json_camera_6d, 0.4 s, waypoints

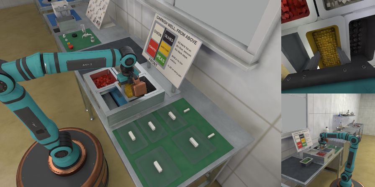R -68 -25 1097, 0 70 72, 86 -36 35, 55. Base. Camera 887, 0 -70 -72
{"arm": {"position": [-0.068, -0.025, 1.097], "rotation": [-0.503, -0.618, 0.604, 0.864, -0.360, 0.352], "gripper": 0.055}, "base": [0.000, 0.000, 0.000]}

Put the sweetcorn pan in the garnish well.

{"arm": {"position": [-0.069, -0.007, 1.115], "rotation": [-0.503, -0.617, 0.605, 0.864, -0.361, 0.350], "gripper": 0.058}, "base": [0.000, 0.000, 0.000]}
